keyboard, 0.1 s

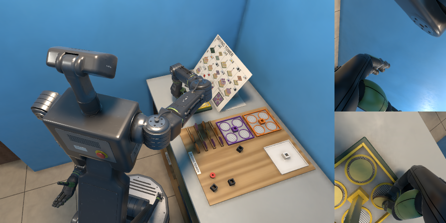R 98 1001 965, 58 73 36, -62 68 -39, 0, tips 15 39 124, 16 55 126, 7 45 63, -10 43 55, -22 42 51. L -580 1154 403, -34 -75 -57, 7 -62 78, 96, tips 15 12 123, 21 -106 124, 4 -106 125, -13 -107 122, -28 -104 102. Base. Camera 1854, -1 77 64, 100 1 0

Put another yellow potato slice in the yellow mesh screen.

R> z4 thumb 0 -4 0 index -1 4 0
